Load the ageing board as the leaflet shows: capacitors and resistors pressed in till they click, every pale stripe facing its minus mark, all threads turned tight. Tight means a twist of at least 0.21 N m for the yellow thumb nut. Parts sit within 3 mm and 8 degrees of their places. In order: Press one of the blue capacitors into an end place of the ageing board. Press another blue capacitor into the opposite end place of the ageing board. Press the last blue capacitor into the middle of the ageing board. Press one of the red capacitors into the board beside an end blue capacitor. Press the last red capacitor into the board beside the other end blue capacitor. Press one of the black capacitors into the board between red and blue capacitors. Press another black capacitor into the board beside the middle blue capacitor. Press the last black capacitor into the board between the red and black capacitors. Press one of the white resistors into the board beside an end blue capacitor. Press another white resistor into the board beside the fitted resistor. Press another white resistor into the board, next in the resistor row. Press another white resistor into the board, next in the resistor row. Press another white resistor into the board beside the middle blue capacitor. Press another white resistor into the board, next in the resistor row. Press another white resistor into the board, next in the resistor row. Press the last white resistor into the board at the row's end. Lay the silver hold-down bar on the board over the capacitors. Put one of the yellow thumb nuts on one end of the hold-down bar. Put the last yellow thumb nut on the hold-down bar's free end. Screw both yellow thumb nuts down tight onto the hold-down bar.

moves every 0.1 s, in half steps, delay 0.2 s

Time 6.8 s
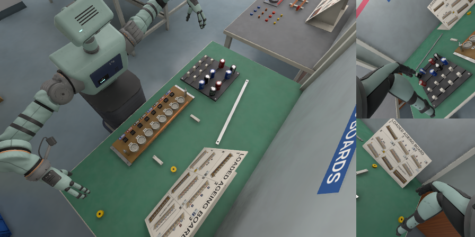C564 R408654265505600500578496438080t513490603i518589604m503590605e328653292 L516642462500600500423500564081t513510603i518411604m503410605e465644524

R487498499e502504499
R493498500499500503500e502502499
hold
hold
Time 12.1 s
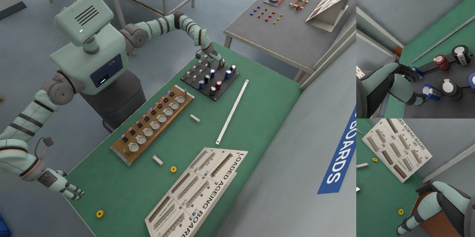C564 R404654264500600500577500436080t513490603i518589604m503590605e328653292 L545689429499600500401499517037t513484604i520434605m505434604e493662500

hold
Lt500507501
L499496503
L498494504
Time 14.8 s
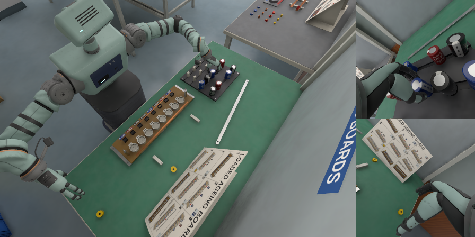C564 R404654264500600500577500436080t513490603i518589604m503590605e328653292 L545699429500600500401500517030t513482605i520439605m505440605e491668501

L498482501502502499500i498517496m499516494
L498454501502504499500m500516494
L491424497500510500500i499517495e511462495
L480396484498520501500e513450494
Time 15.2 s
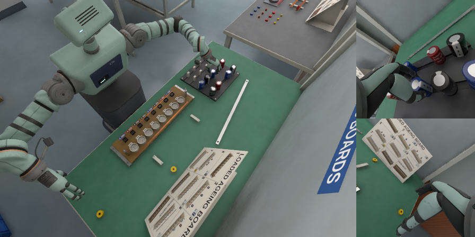C564 R404654264500600500577500436080t513490603i518589604m503590605e328653292 L545698429500600500401500517027t513480604i519439605m504440605e492667501

L458400461500534500500e515450490
L426432431500548500500e521468477
L408460414501560502500e525492469
L405470409501572502500e532510453
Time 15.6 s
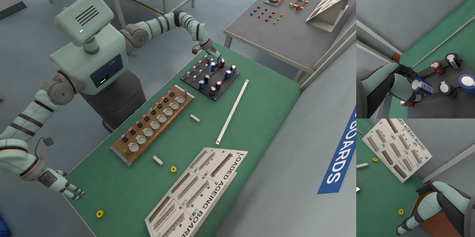C564 R404654264500600500577500436080t513490603i518589604m503590605e328653292 L540679424501600500405501532027t513480604i521440605m505441605e494657500

L407472408498580501500e536524441
L408474410497582502500e538532427
L405476409499578503500e542530411
L403476406498572501500e541524394
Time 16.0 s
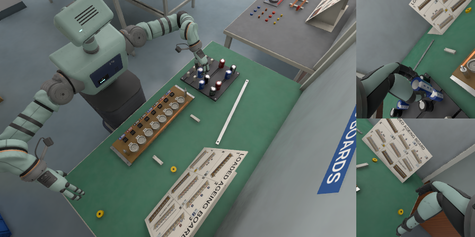C564 R404654264500600500577500436080t513490603i518589604m503590605e328653292 L520672405501600501434500575027t513480604i521440605m505441605e500657491

L416508419498562501500e527542406
L442566447498548501500e499582441
L468594473498534501500e483600473
L486586493498522501500
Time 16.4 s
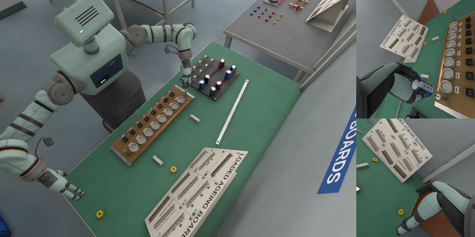C564 R404654264500600500577500436080t513490603i518589604m503590605e328653292 L501670386501600501481499598027t513480604i521440605m505441605e508663471

L494556499498512501500
L497522499
L498502501
hold
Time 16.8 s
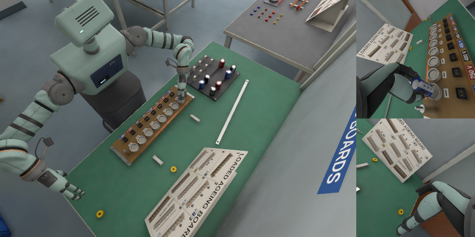C564 R404654264500600500577500436080t513490603i518589604m503590605e328653292 L497688382501600500499500600027t513480604i521440605m505441605e504680469

hold
L498508504498496501500
L494518506497492502500
L496518505
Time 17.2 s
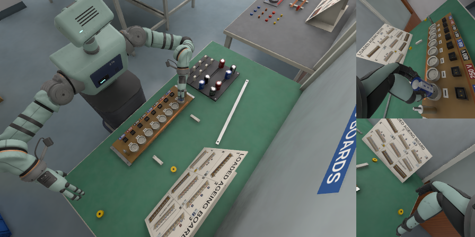C564 R404654264500600500577500436080t513490603i518589604m503590605e328653292 L497689382501600500499500600027t513480604i521440605m505441605e504680469

L498514504
L499512503500498500500
L499514503
L499516503
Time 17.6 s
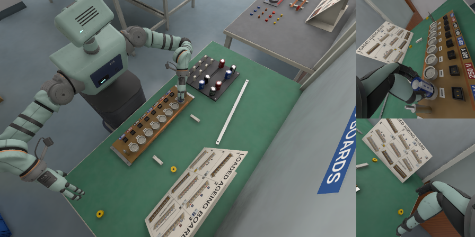C564 R404654264500600500577500436080t513490603i518589604m503590605e328653292 L496693382500600498496501600027t513480604i521440605m505441605e502684471

L499518503
hold
hold
hold
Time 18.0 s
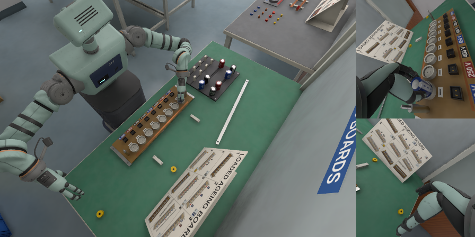C564 R404654264500600500577500436080t513490603i518589604m503590605e328653292 L496695382500600498495502600027t513480604i521440605m505441605e501685471

L499504503t502476492i497512497m500511497e496512493
L499500503t501492498i499504499m500504499e497508492
L499498503t500501500i500499500m500499500
L499492503t500501500i501499500
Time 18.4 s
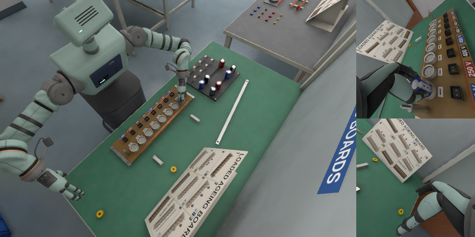C564 R404654264500600500577500436080t513490603i518589604m503590605e328653292 L496695382500600498495502600027t513480604i521440605m505441605e501686471

L499472503t500501500i500499500m500499500
L502448506503494501500t500502500i500498500m500498500
L516430518503478501500t500506500i500495500m500495500
L536426534502462499500t500507500i499493500m501493500
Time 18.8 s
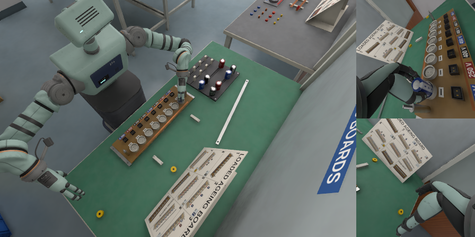C564 R404654264500600500577500436080t513490603i518589604m503590605e328653292 L497693382500600499495501600031t513483604i521438605m504439605e502684470

L553454549500446500500t500505500i499496500m501496500e501446542
L562488555500434500500i499499500e489468553
L565506556500430500500e487470549
L565510556500428500500e486468545
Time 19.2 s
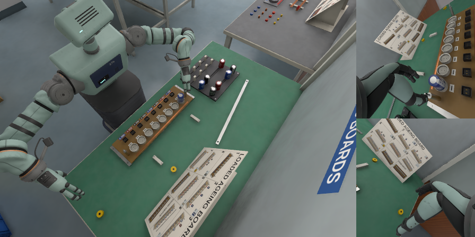C564 R404654264500600500577500436080t513490603i518589604m503590605e328653292 L504680389500600500468500595043t512488604i520432605m505433605e505669477

L568516561502434499500e484476541
L569522562502444499500
L554532550502460499500
L536532534501478497500
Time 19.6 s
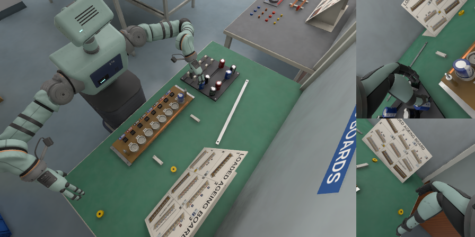C564 R404654264500600500577500436080t513490603i518589604m503590605e328653292 L519682401499600500425499566044t512489604i520433605m505433605e501662488

L518520517501490497500
L504506507
hold
L497498502
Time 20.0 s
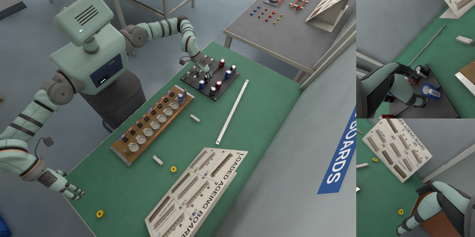C564 R404654264500600500577500436080t513490603i518589604m503590605e328653292 L527688408500600500413500550044t512489604i520433605m505433605e498663492

L497502502
L498516501
L497530499
L497536499
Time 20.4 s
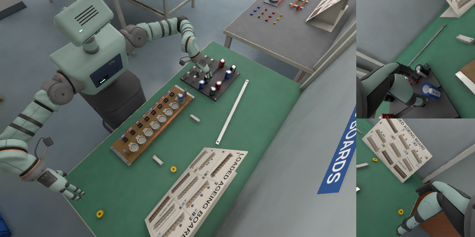C564 R404654264500600500577500436080t513490603i518589604m503590605e328653292 L527689409500600500413500550044t512489604i520433605m505433605e498663493

L498534501e493536497
L499524503
L498516504
hold
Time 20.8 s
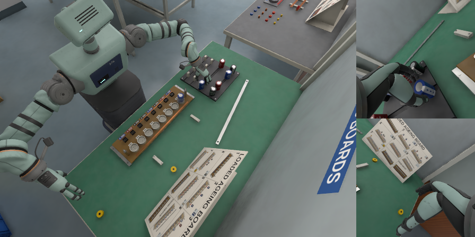C564 R404654264500600500577500436080t513490603i518589604m503590605e328653292 L527697408500600500413500550044t512489604i520433605m505433605e497669493

hold
hold
Lt500494500i500505500m500505500
hold
Li500505500m500505500
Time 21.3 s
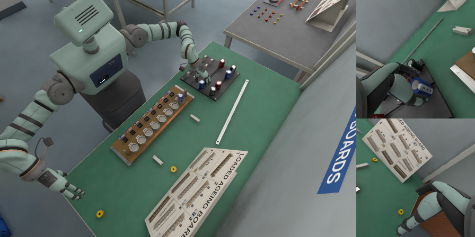C564 R404654264500600500577500436080t513490603i518589604m503590605e328653292 L527699408500600500413500550044t512489604i520433605m505433605e496670493

Lt500496500i500505500m500505500
Lt500496500i500505500m500505500
Lt500501500i500505500m500502500
Lt501489498i499504499m500504499
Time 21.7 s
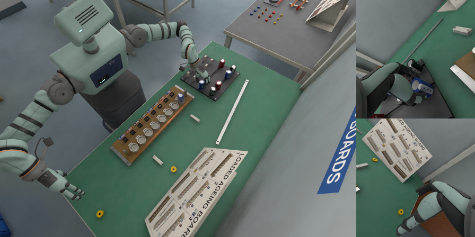C564 R404654264500600500577500436080t513490603i518589604m503590605e328653292 L527699408500600500413500550033t513484604i520438605m505438605e496670493

Lt502476493i499509497m500509496
Lt504467488i498514496m499514494
Li498515496
L498482501t503469488i498517495m499516494
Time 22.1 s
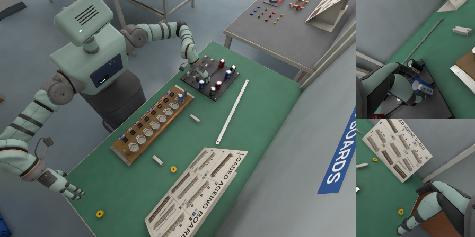C564 R404654264500600500577500436080t513490603i518589604m503590605e328653292 L527699408500600500413500550029t513482604i520440605m505440605e496670493

L497456499500502500500t503470489
L487426487500504500500
L470404469498506501500
L449404447498510501500e539450439
